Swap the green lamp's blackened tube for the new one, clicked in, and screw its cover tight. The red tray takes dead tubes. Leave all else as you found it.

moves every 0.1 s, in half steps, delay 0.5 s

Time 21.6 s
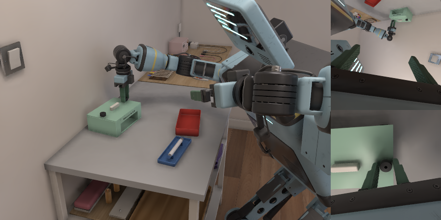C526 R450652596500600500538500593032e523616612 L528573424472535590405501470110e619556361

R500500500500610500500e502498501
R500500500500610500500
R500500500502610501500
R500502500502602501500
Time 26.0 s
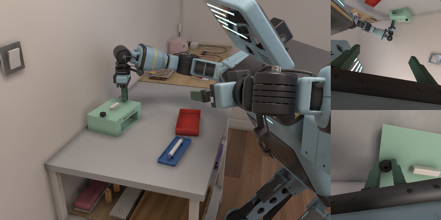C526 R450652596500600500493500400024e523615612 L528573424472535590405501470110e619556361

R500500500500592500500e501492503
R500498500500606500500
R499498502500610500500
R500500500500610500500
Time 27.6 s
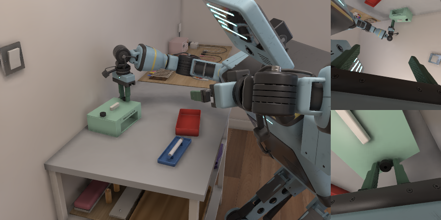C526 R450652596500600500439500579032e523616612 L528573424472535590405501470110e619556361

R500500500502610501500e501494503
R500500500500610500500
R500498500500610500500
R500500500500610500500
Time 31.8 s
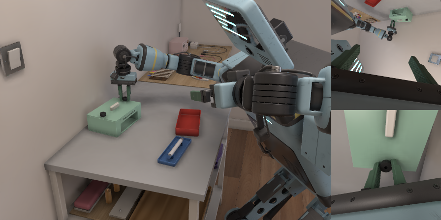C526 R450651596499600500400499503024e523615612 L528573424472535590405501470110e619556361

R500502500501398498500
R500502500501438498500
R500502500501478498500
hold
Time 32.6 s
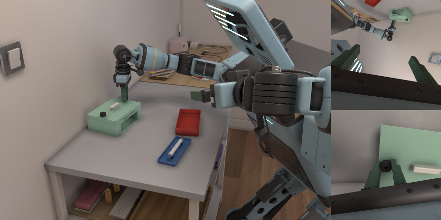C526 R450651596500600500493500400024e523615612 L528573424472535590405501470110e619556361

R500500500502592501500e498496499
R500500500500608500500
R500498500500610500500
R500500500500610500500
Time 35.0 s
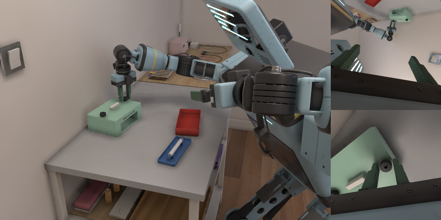C526 R450651596500600500585500553031e523617612 L528573424472535590405501470110e619557361

R500502500500602500500e500498500
R500500500500564500500
R500498500500522500500
hold
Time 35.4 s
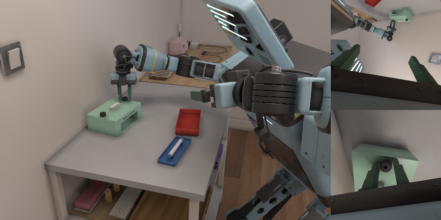C526 R450651596500600500599500483031e523618612 L528573424472535590405501470110e619557361

hold
R500500500500488500468
R500500500500472500500
R500500500500442500500
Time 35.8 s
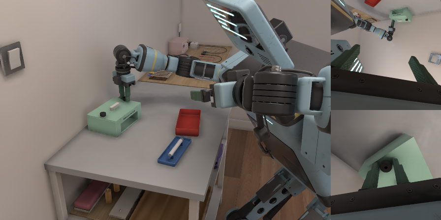C526 R450651596500600500565500424031e523618611 L528573424472535590405501470110e619556361

R500500500500414500500
R500500500500400500500
R500500500500398500500
R500502500498398499500
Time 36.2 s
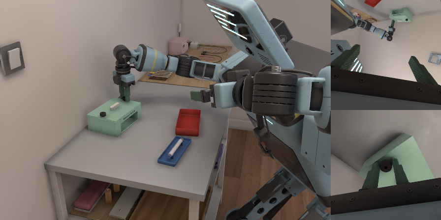C526 R450651596500600500567500426025e523618611 L528573424472535590405501470110e619556361

R500502500498398499500
R500502500500396500500
R500502500501396498500
R500502500501398498500
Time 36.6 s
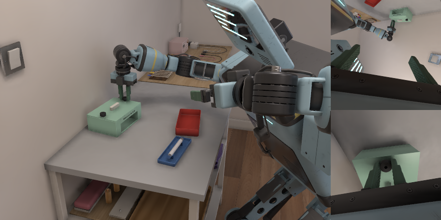C526 R450651596500600500597500475024e523617612 L528573424472535590405501470110e619556361

R500502500500398500500
R500502500500398500500
R502502501501398498500
R502502501501398498500
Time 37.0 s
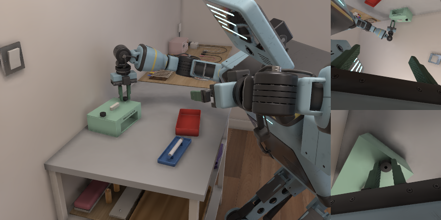C526 R450651596500600500587500550024e523617612 L528573424472535590405501470110e619556361

R500502500501398498500
R500502500501396498500
R500502500500396500500e501492503
R502502501498398499500
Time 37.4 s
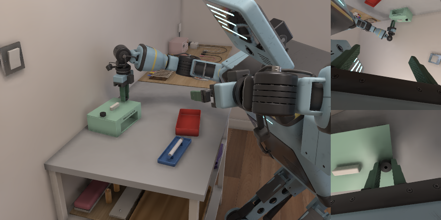C526 R450651596500600500527500596024e523617612 L528573424472535590405501470110e619556361

R502502501499398497500
R500502500501398498500
R500502500501398498500
R500502500499398497500
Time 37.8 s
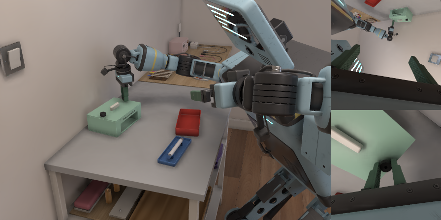C526 R450651596500600500452500588024e523616612 L528573424472535590405501470110e619556361

R500502500499398497500
R500502500501396498500
R500502500501396498500
R500502500501398498500
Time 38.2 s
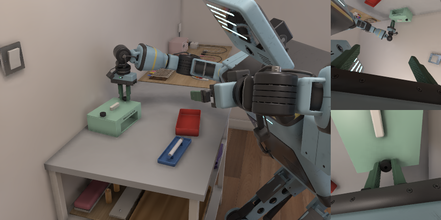C526 R450651596500600500402500519024e523615612 L528573424472535590405501470110e619556361

R500502500500398500500
R500502500498398499500
R500502500498404499500
R500498500500440500500
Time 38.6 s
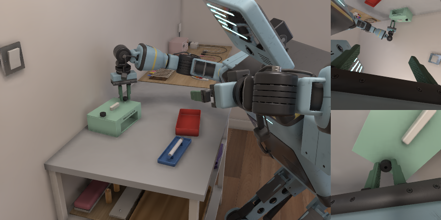C526 R450651596500600500417500445024e523615612 L528573424472535590405501470110e619556361

R500496500
R500494500
R500496500500500500500
hold
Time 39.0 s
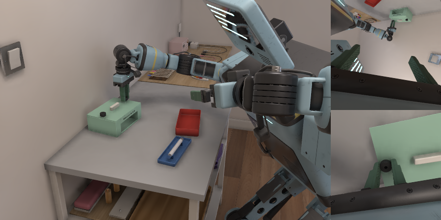C526 R450651596500600500470500405024e523615612 L528573424472535590405501470110e619556361

hold
R502480501500510500500
R512460502500520500500
R541464503500528500500
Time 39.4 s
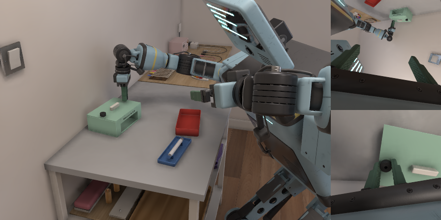C526 R450651596500600500496500400024e523615612 L528573424472535590405501470110e619556361

R572480506500534500500
R589492510500536500500
R598498510499538497500
R598502508499538497500
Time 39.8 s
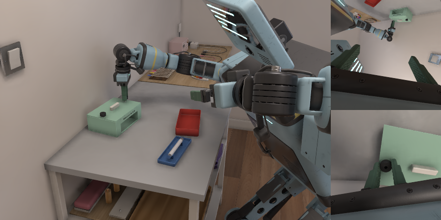C526 R451649596500600500493500400024e523614612 L528573424472535590405501470110e619556361

R594508507498538499500e595452532
R580522505498538499500e581464522
R560540504498538499500
R537564503500538500500
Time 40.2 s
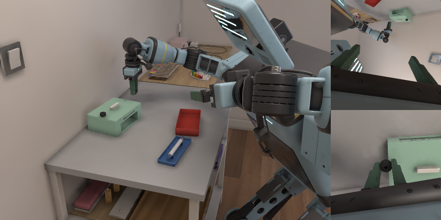C526 R464644597499600501469500405024e534610620 L528573424472535590405501470110e619556361

R518582502500536500500
R506588500500534500500
R503584499500532500500
R501564498500524500500
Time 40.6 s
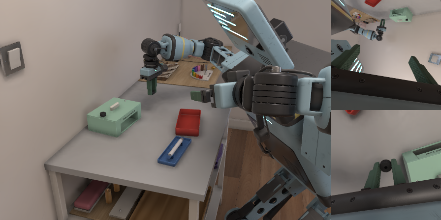C526 R485647599500600500440500420024e557599628 L529573424472534590405501470110e619556361

R500540500500516500500
R500518500
hold
R500504500500500500500
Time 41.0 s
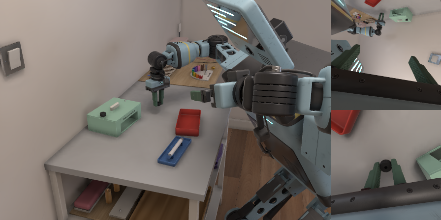C526 R489662599500600500423500437024e559598628 L528573424472535590405501470110e619556361

hold
R500504500498500499516
R500502500
hold
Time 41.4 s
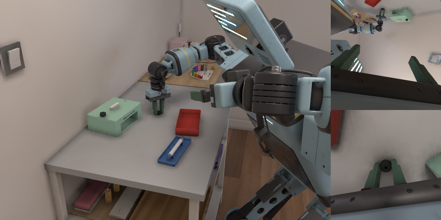C526 R489672599500600500415500447024e557599628 L528573424472535590405501470110e619556361

R500496500
hold
hold
hold
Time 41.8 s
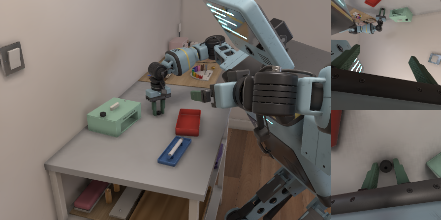C526 R489672599500600500415500448039e558599628 L528573424472535590405501470110e619556361

R500478500502508501500
R499452502502518501500
R499428502500526500500e510498501
R498414499500532500500e508504502
R497412497500536500500
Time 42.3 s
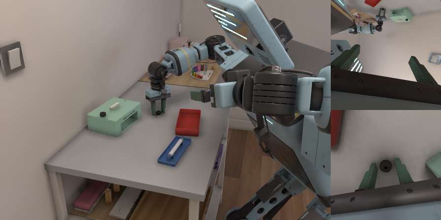C526 R489672599500600500415500448040e558599628 L528573424472535590405501470110e619556361

R492418493500536500500
R478436484501536498500
R462452473501536498500
R446474459500534500500
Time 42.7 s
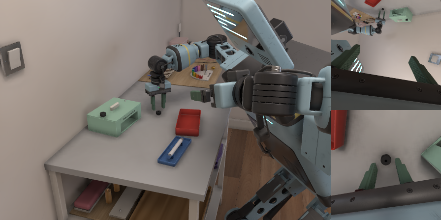C526 R489662599500600500409500458040e559598628 L528573424472535590405501470110e619556361

R434488451500534500500
R427498447502536501500
R425500445502536501500
R426500443499536502500
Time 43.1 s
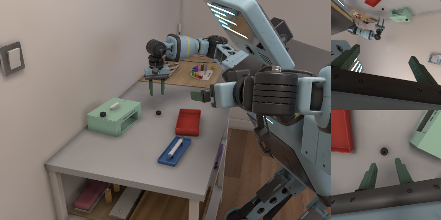C526 R486645598500600500401500485040e556599628 L528573424472535590405501470110e619556361

R426500443499536502500
R425502445502536501500e423514440
R423502444502534501500e431494440
R424498442499534502500e437478440
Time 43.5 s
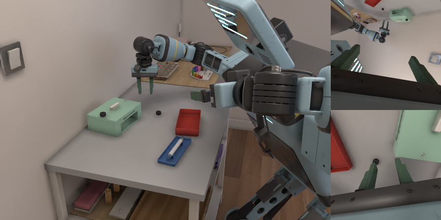C526 R471641586501600500401500515040e533610619 L528573424472535590405501470110e619556361

R426498443499536502500e439478434
R425500445501536503500e445484430
R429502448501532503500
R444500459500524500500
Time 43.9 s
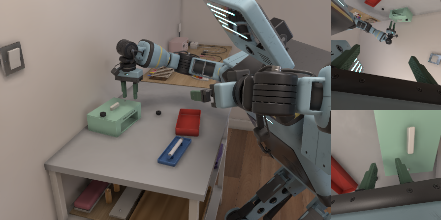C526 R457641575501600500408501538040e519614609 L528573424472535590405501470110e619556361

R462500473500526500500
R480502489501556503500
R492500498501588503500
R500500500499604502500
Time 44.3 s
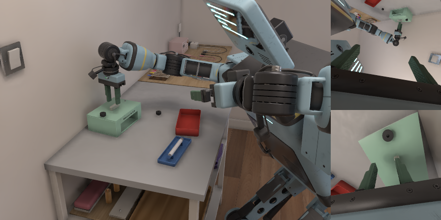C526 R440641562500600500421500562040e506610594 L528573424472535590405501470110e619556361

R500502500499606502500e504492508
R500502500500608500500
R500498500500608500500
R502500501500608500500
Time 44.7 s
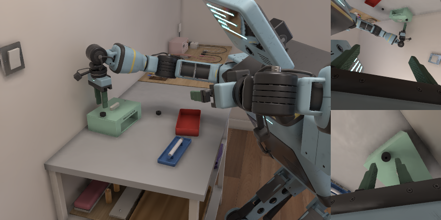C526 R431641556501600500443500582040e499608583 L528573424472535590405501470110e619556361

R500500500502608501500
R500500500502608501500
R500500500500608500500
R500500500500608500500e503494503
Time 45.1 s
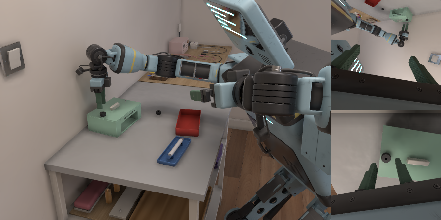C526 R431641556500600500519500598040e499608583 L528573424472535590405501470110e619556361

R500502500500608500500
R500500500499608502500
R500500500500600500500
R500500500500562500500
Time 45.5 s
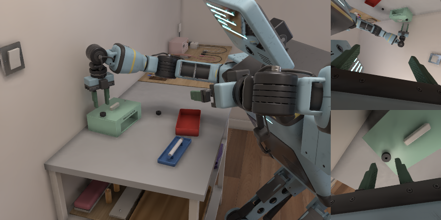C526 R431641556500600500584500554040e499609583 L528573424472535590405501470110e619556361

R500500500500522500500
hold
hold
R502516501500506500500
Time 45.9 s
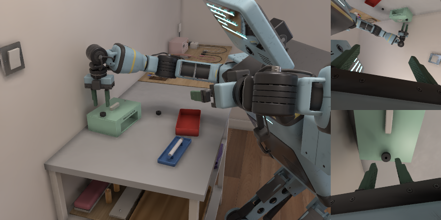C526 R431641556500600500594500466040e499609583 L528573424472535590405501470110e619556361

R501532503500512500500
R501540503500514500500e505512510
R501538503500516500500
R502534501500514500500
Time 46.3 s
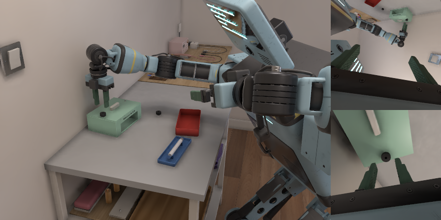C526 R431641556500600500586500449040e499609583 L528573424472535590405501470110e619556361

R500526500500510500500
R500514500500506500500
hold
hold
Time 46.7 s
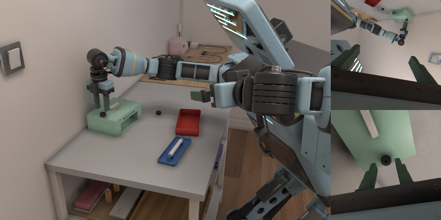C526 R431646556500600500582500443040e500611585 L528573424472535590405501470110e619556361

hold
R498500499500494500460
R498500499500490500500
R500498500500488500500
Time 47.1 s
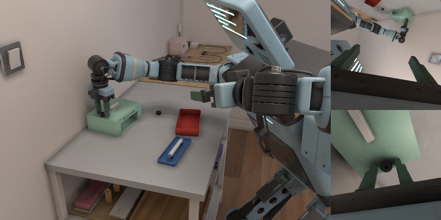C526 R431652556500600500577500436040e501613586 L528573424472535590405501470110e619556361

R500498500500480500500
R500498500500446500500
R500498500500410500500
R500498500500392500500
R500498500500390500500
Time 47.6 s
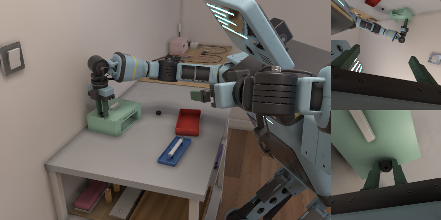C526 R431652556500600500579500439025e501613585 L528573424472535590405501470110e619556361

R500498500500390500500
R502498501500390500500
R502500501501390498500
R503500499501390498500
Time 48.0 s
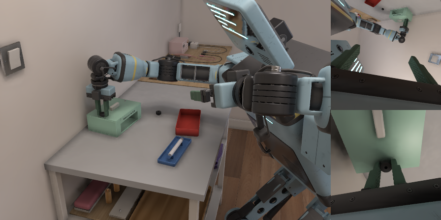C526 R431652556500600500597500475024e501613585 L528573424472535590405501470110e619556361

R502500501501390498500
R502500501501388498500
R504500501501390498500
R504500501501390498500
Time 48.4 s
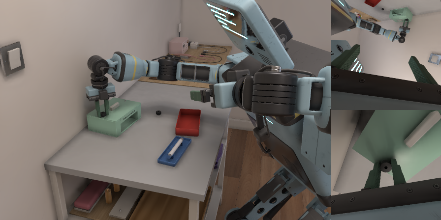C526 R431652556500600500584500555024e501612586 L528573424472535590405501470110e619556361

R504500501501390498500
R504500501501390498500
R503500503501390498500
R503500503501390498500
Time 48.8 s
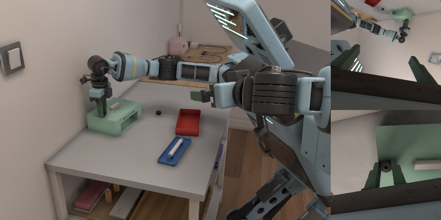C526 R431652556499600500515500599024e501612586 L528573424472535590405501470110e619556361

R503500503501390498500
R503500503501390498500
R503500503501390498500e499488502
R501500504503390499500
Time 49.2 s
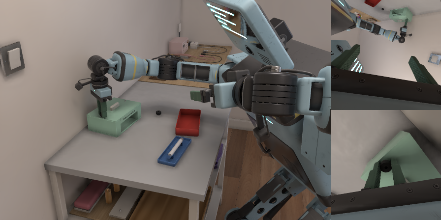C526 R431652556499600500437500578024e501611586 L528573424472535590405501470110e619556361

R501500504503390499500
R501500504503390499500
R501500504503390499500
R501500504503390499500
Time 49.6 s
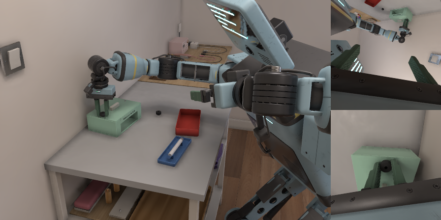C526 R431652556499600499400499505024e501611586 L528573424472535590405501470110e619556361

R499500502503392499500
R499500502503398499500
R499500502503436499500
R499500502502478501500
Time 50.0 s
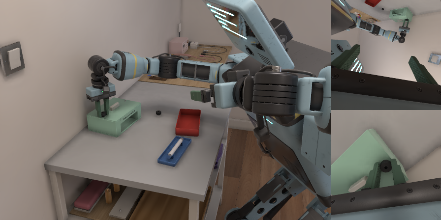C526 R431652556499600499429499430024e501609587 L528573424472535590405501470110e619556361

hold
hold
R499500502502512501510
R500502500502528501508
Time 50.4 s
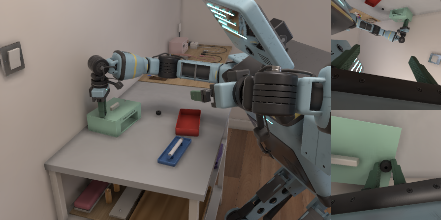C526 R431652556500600499502499400024e501609587 L528573424472535590405501470110e619556361

R498502499502560501500
R498500499500592500500
R500500500500606500500
R502500501500610500500
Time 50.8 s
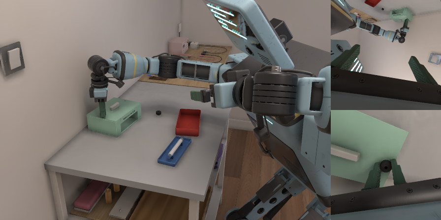C526 R431652556500600499512499401024e501609587 L528573424472535590405501470110e619556361

R501500498502610501500
R500500500502610501500
R500500500499610502500e499498502
R500500500499610502500
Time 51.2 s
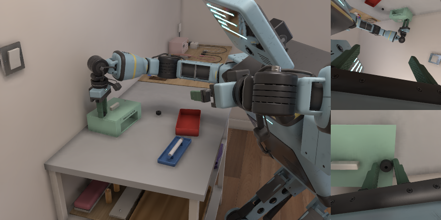C526 R431652556500600500459500409032e501610586 L528573424472535590405501470110e619556361

R500500500500610500500
R500500500500610500500
R500500500500610500500
R500500500500610500500
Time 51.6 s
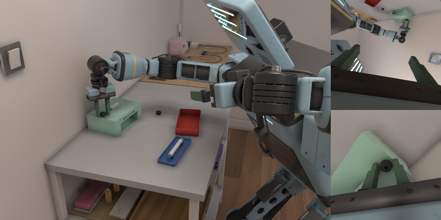C526 R431652556500600500409500459032e501610586 L528573424472535590405501470110e619556361

R500500500502610501500
R500500500502610501500
R501500498500608500500
R500500500500610500500e503496503
